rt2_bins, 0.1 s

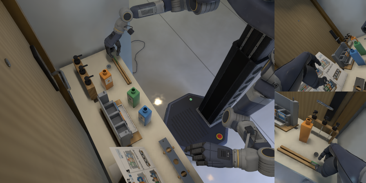R 435 -429 71, 1 21 -98, 100 0 1, 6, tips 16 31 124, 15 62 125, 6 43 74, -10 40 66, -21 39 59. L 438 264 255, 44 -37 -82, -63 53 -57, 26, tips 15 -19 124, 15 -75 125, 6 -43 74, -10 -41 66, -21 -39 60. Base. Camera 707 345 1058, -23 -44 -87, -87 49 -1

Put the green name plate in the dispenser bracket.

0 128 128 124 128 128 129 237 128 128 128 128 128 128 128 128 128 128 128 128 128 128 128 128 128 128 128 128 128 186 128 128 128 128 128 128 128 128 128 128 128 128 128 128 128 128 128 128
